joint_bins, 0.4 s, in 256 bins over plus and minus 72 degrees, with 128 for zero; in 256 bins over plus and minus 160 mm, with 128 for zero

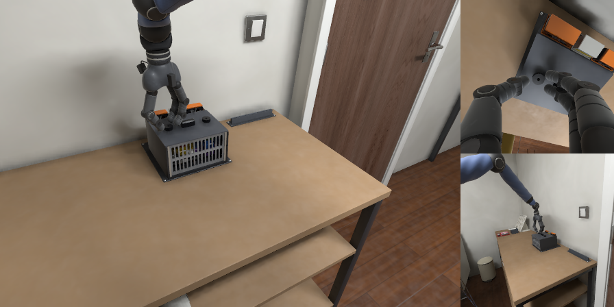R joints 116 -3 -146 70 -43 40 -123, 950 13 955, 2 -5 -100, 34 -94 5, 29, tips 0 -27 176, 15 25 177, -15 25 178. Torso joints 687. Base. Camera 187 274 1388, 70 -44 -56, -51 -86 4

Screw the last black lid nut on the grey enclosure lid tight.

129 130 127 132 133 123 66 49 128 128 128 128 128 128 128 128 128 127 128 128 128
